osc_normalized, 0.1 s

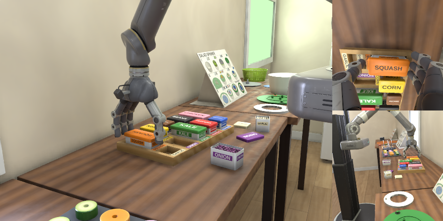R 605 158 925, 2 0 -100, 99 10 2, 122, tips 0 -73 176, 30 71 178, 0 72 178, -30 72 178. Base. Camera -97 770 1220, 67 -70 -24, -72 -69 -2

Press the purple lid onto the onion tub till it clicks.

[-0.010, -0.013, 0.057, 0.000, 0.000, 0.000, -0.52, 0.000, 0.031, -0.002, 0.000, -0.021, 0.000, 0.000, -0.029, 0.000, 0.000, -0.033, 0.001, 0.000, 0.000, 0.000]
